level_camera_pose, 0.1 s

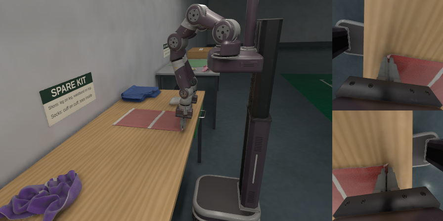R 135 579 1378, -10 100 0, 97 9 -24, 7. L 74 576 1136, -9 99 5, -97 -10 23, 4. Base. Camera 1401, -2 38 93, 100 5 0
R534645595490600500597509476007 L519644534491599505403490523004 B500500500

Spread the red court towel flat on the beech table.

R534645595490600500597509476008 L518644534491600505403490523002
